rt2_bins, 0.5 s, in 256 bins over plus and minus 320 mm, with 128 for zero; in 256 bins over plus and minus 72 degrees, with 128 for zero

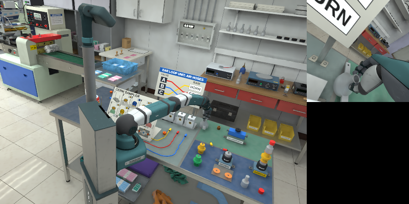R 852 135 927, 2 -5 -100, 97 23 0, 23, tips 15 24 125, 24 62 126, 6 60 126. Base. Camera -339 -770 1786, 52 72 -47, 84 -54 9

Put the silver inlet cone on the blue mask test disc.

0 128 128 128 125 127 133 206 128 127 128 128 128 128 128 129 128 128 128 128
